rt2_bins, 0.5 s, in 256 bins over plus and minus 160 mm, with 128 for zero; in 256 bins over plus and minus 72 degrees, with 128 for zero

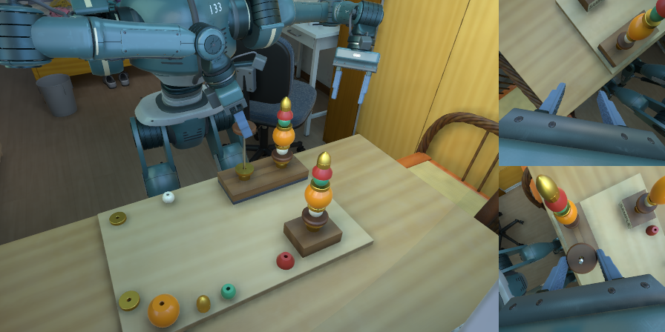R 337 30 986, 6 33 -94, 98 -18 0, 54. L 306 357 969, 27 -32 -91, -77 -64 0, 60. Base. Camera 958 -255 1404, -71 34 -62, 44 90 0

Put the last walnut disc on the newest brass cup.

0 129 128 56 128 128 128 152 128 128 128 128 128 128 116 128 128 128
